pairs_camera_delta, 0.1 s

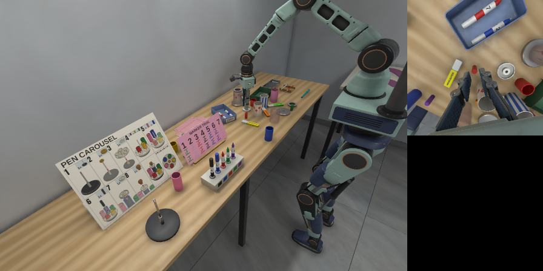R 256 -192 1279, 8 80 60, -17 -58 80, 23. Base. Camera 1491, -8 -80 -60

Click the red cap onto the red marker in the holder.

position x=+1 y=+3 z=+4 rotation rx=+0.3 ry=+0.0 rz=-0.5 | base forward=+0 left=+0 turn_left=+0.0
